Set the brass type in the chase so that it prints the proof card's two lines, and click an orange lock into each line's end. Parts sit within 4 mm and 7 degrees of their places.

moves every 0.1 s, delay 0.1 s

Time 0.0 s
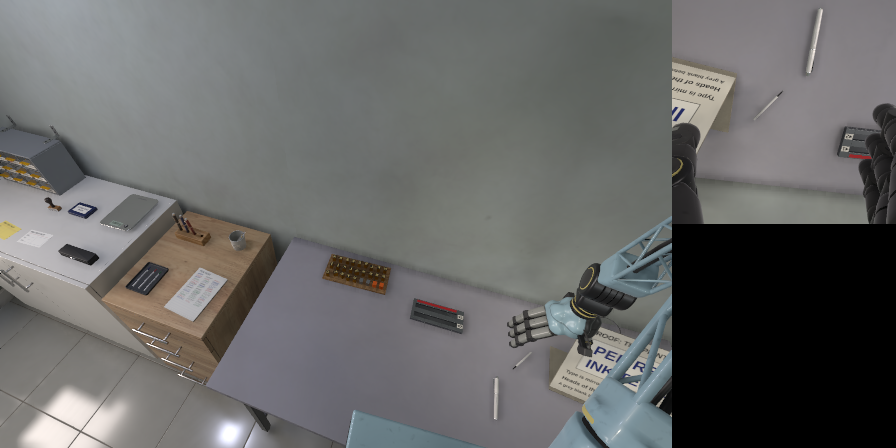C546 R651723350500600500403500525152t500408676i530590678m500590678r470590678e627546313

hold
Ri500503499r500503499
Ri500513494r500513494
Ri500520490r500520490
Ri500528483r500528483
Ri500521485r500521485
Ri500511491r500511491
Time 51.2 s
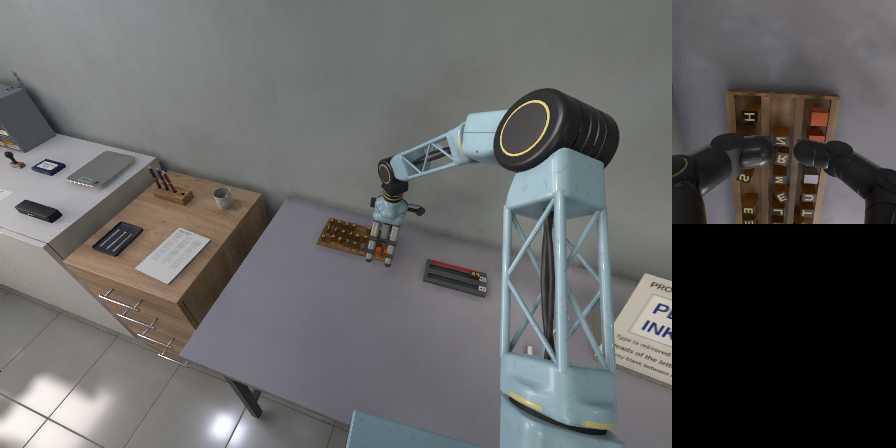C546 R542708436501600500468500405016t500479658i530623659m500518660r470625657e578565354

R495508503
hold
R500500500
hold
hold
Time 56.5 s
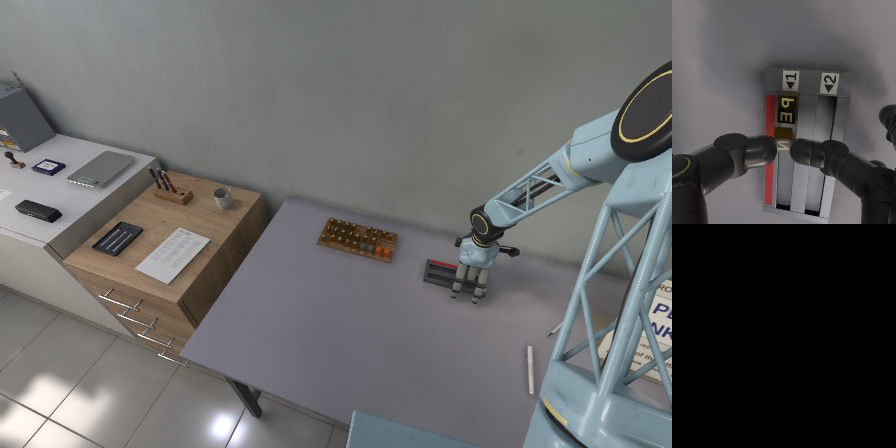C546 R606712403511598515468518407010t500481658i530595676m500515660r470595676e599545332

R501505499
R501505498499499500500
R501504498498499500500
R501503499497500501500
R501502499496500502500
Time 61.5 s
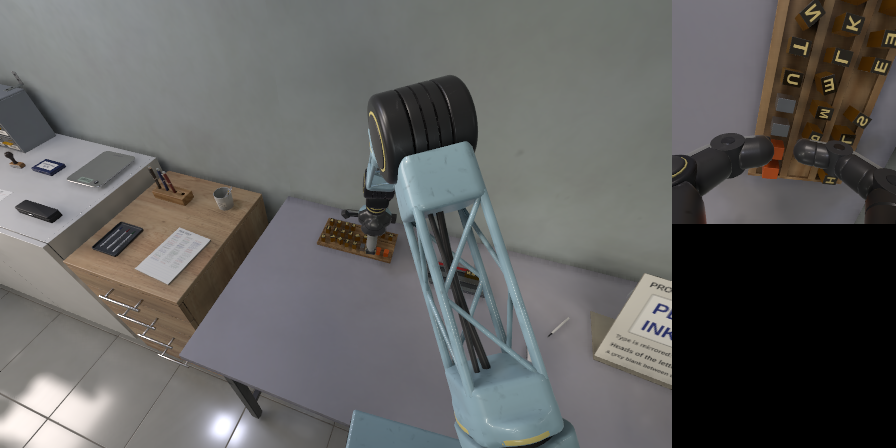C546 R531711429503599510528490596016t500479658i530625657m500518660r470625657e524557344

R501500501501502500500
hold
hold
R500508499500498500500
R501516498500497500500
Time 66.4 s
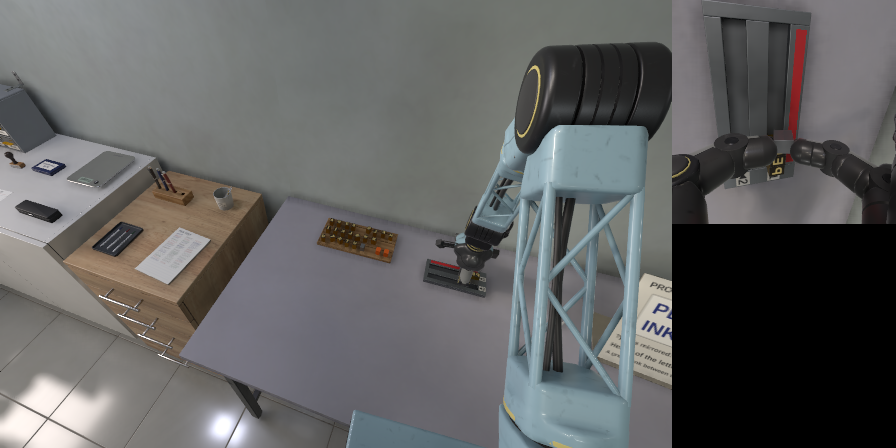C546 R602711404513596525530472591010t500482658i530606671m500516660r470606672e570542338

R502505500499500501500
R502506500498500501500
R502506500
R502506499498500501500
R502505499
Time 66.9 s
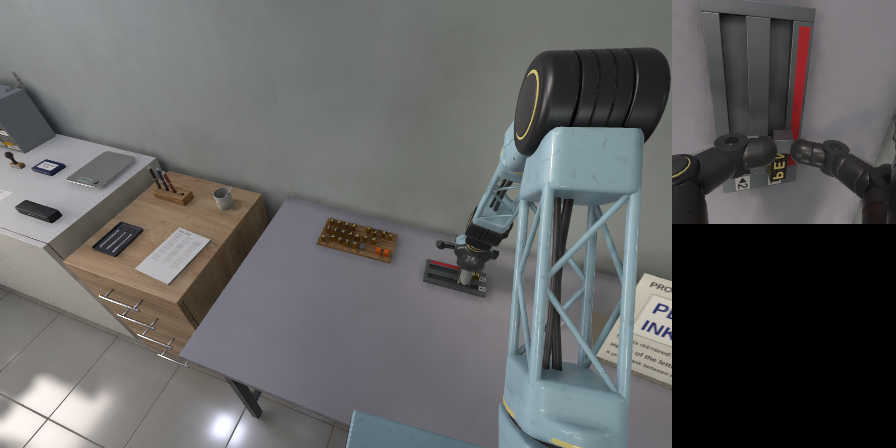C546 R603714404512597523530475592010t500482658i530606671m500516660r470606672e572544340

R502504498
R500504498
R500503498
R500503498499500500500
R500503499497500501500
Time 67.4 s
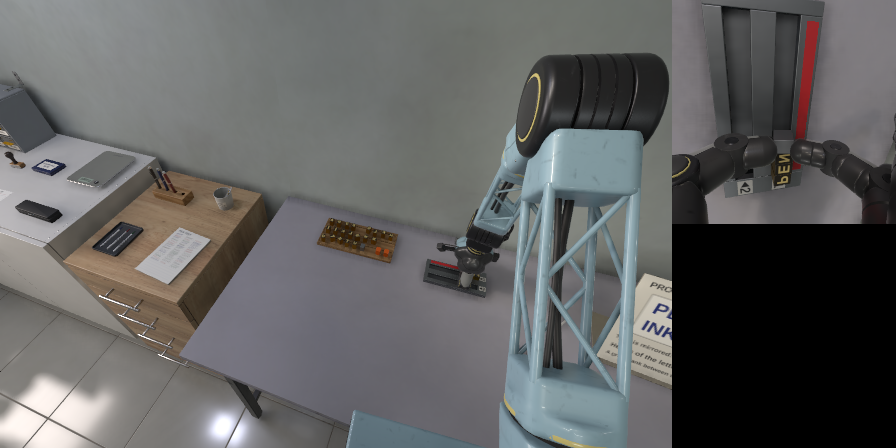C546 R604716403512597522531476592010t500482658i530606671m500516660r470606672e573546341

R501503501494500502500
R503503502492500503500
R503503502492500503500
R503502502494500504500
R502502501495500504500
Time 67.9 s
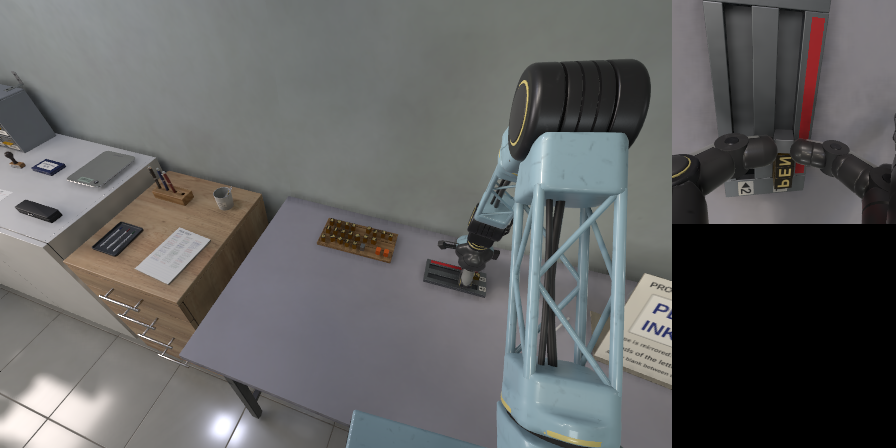C546 R604717404508599511531487594010t500482658i530606671m500516660r470606672e573549344

hold
hold
R500500500
hold
hold
hold
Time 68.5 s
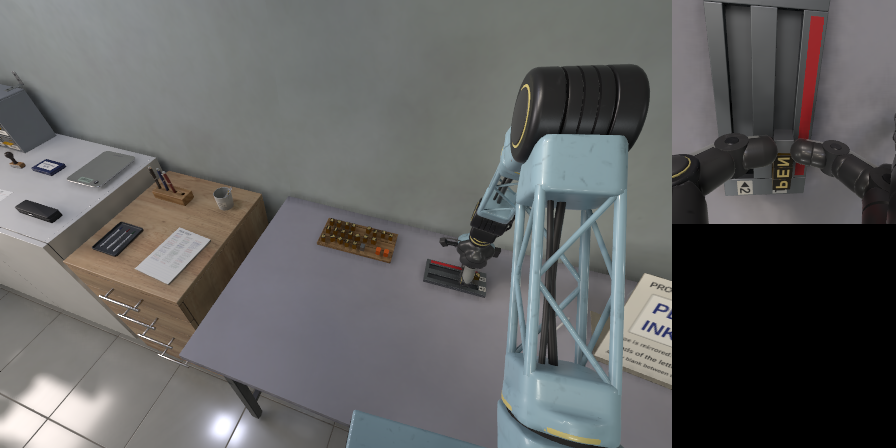C546 R604717404505600508532491594010t500482658i530606671m500516660r470606672e574550344

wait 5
Rt500503498m500495497
Rt500501500m500499500
Rt500499500m500501500
hold
Rt500498500m500502500
Rt500498500i500502498m500502500r500502498
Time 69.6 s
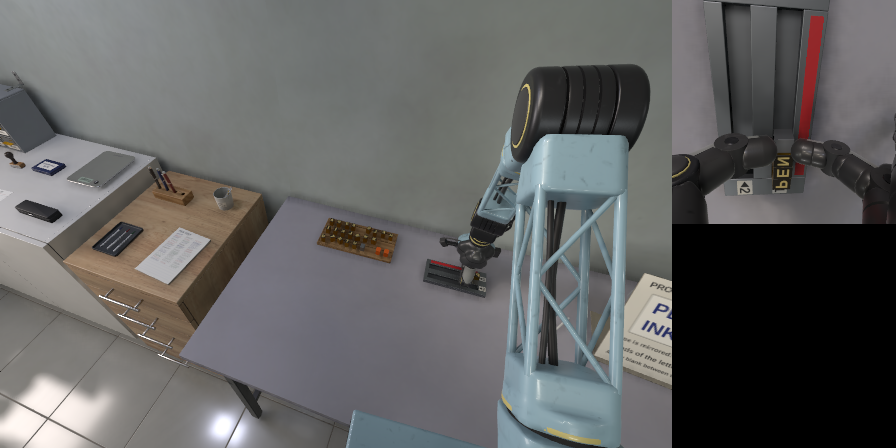C546 R605717404505600508532491594012t500481658i530606671m500516660r470606672e574550344

Rt500498500i500510493r500510493
Ri500511492r500514489
R500498500i500512491r500512491
R500492500i500509493r500509492
R497484500500498501500i500507494r500506495
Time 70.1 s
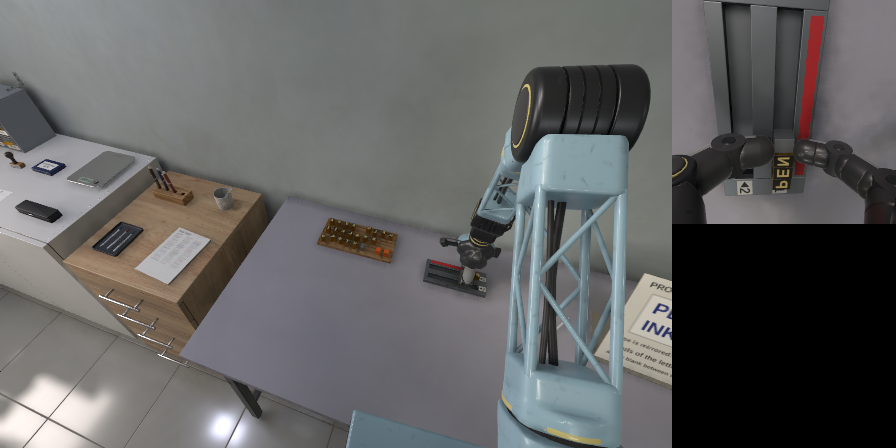C546 R605717404505600508532491594015t500480658i530618663m500518660r470619662e574549343

R487477502500490501500i500504496r500504496
R475475504501482500500i500503497
R461479508501478500500i500505496
R453485511501478500500i500503497r500501499
R449492514500478500500i500503497
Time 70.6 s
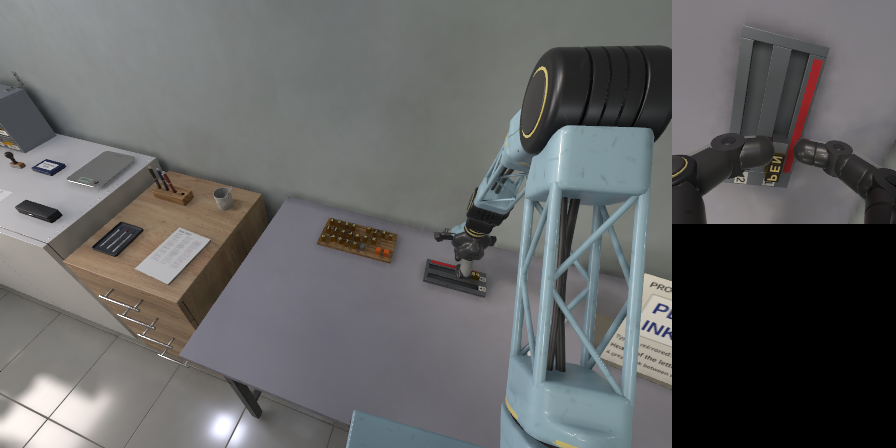C546 R593706406502599510507490599016t500479658i530623659m500518660r470624657e570541337

R448496517500478500500
R449498519501478501500
R451499522501479501500
R452500524501479501500
R452500526501478501500
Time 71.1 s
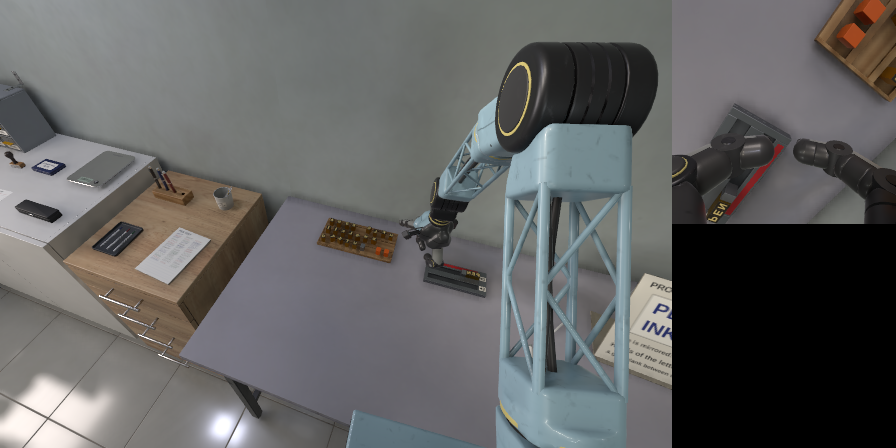C546 R567705416498599511469489595016t500479658i530624657m500518660r470624657e563543340

R454501528501478501500
R455501530501479501500
R457504531500479501500
R462507530500478501500
R470509526501478501500e500523517
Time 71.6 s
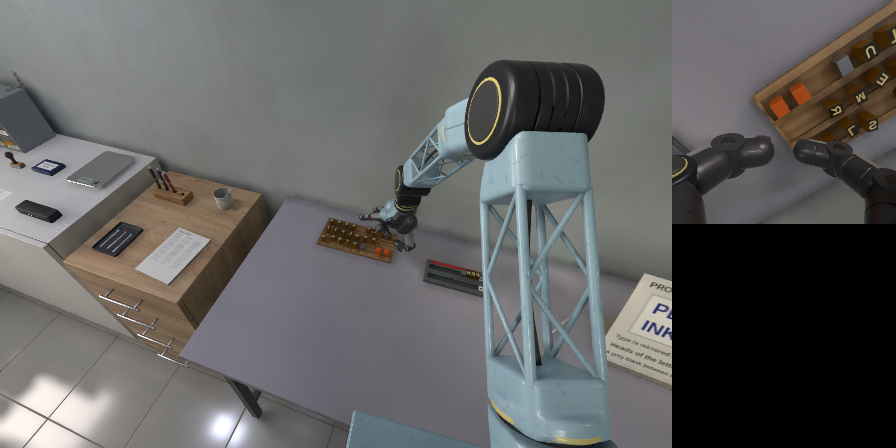C546 R544706430493599509436489576016t500479658i530624657m500518660r470624657e560553347

R478511520501478502500e504521515
R486511513501478502500e510518512
R495510507501481501500e514514509
R498506502501489501500
hold
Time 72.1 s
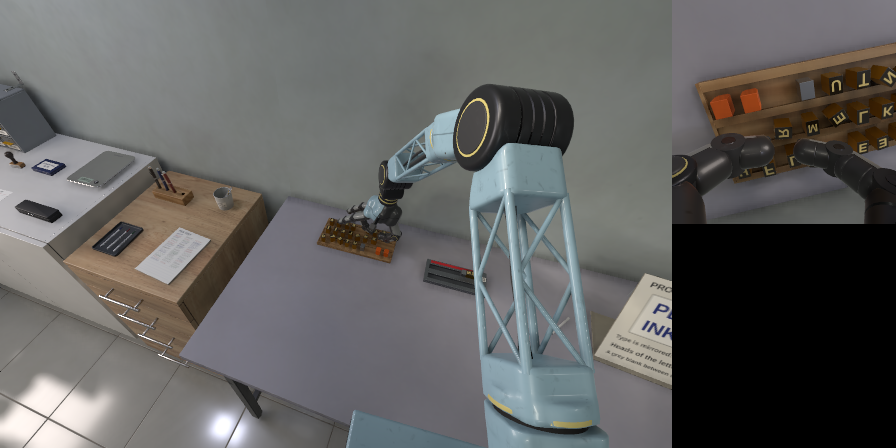C546 R535711438488599506413487548016t500479658i530624657m500518660r470624657e563561353

hold
R501500500
hold
hold
R499506500
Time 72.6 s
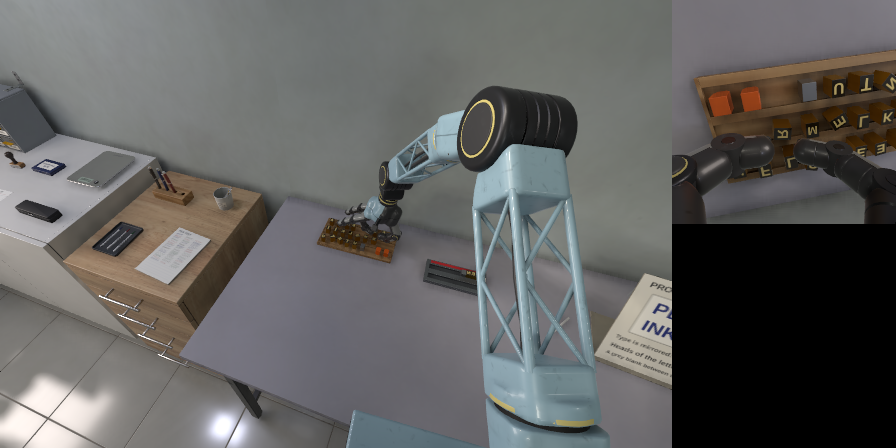C546 R535711438488599507413486547016t500479658i530624657m500518660r470624657e564561353

R499512501500501500500
R500513501
R500509500
R500505500
R500504500
